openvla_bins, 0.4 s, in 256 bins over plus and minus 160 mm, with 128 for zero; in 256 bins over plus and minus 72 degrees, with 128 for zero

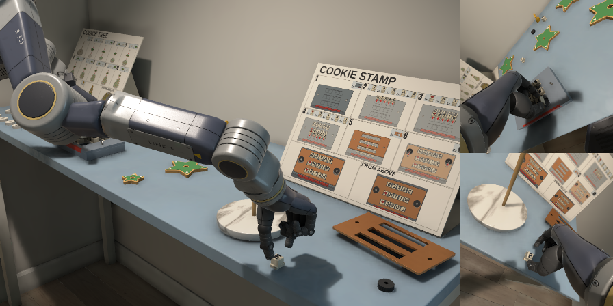R 85 159 836, 0 94 34, 71 -24 67, 21, tips 15 22 124, 15 72 125, 6 44 74, -10 40 66, -21 39 60. L -401 -63 1345, -12 92 37, -71 18 -68, 4, tips 14 -33 124, 16 -59 125, 7 -46 62, -10 -43 56, -22 -42 51. Base. Camera 473, 0 -94 -34

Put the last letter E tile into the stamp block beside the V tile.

127 135 130 128 128 128 37 128 132 128 128 125 128 128 128 128 128 128 128 128 128 128 127 136 130 129 126 126 0 128 128 128 128 128 128 128 128 128 128 128 128 128 128 128 128 128 128
